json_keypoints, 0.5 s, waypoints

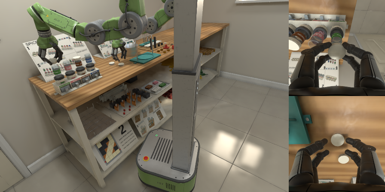R 447 -236 909, -1 0 -100, 34 94 0, 45, tips 18 -31 146, 18 31 147, -18 30 146, -18 -30 147. L 608 219 1052, 27 -10 -96, 33 94 0, 25, tips 19 20 145, 18 -21 145, -18 -21 145, -18 21 145. Base. Camera -243 852 1333, 36 -77 -53, -92 -37 -9
{"right": {"points": [447.5, -235.3, 1029.0, 435.6, -266.4, 909.2, 457.7, -204.9, 908.9], "thumb": [18.1, -30.6, 146.2], "index": [18.4, 30.8, 147.0], "middle": [-18.4, 30.4, 146.0], "ring": [-18.4, -30.4, 146.7]}, "left": {"points": [576.0, 230.7, 1166.6, 615.9, 240.7, 1051.6, 600.8, 197.9, 1051.6], "thumb": [19.0, 20.5, 145.0], "index": [18.4, -20.9, 144.9], "middle": [-18.4, -20.7, 144.9], "ring": [-18.4, 20.9, 145.1]}, "base": [0.0, 0.0, 0.000]}

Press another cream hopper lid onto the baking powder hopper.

{"right": {"points": [446.7, -234.4, 1018.1, 435.3, -265.9, 898.2, 457.6, -203.8, 898.0], "thumb": [18.1, -31.6, 146.8], "index": [18.4, 31.8, 147.0], "middle": [-18.4, 31.3, 146.5], "ring": [-18.4, -30.6, 146.3]}, "left": {"points": [575.3, 230.7, 1161.3, 613.3, 233.6, 1046.5, 603.1, 204.6, 1046.5], "thumb": [17.5, -7.5, 131.0], "index": [22.4, 18.1, 122.9], "middle": [-15.4, 18.4, 122.9], "ring": [-14.4, -19.1, 123.1]}, "base": [0.0, 0.1, 0.000]}
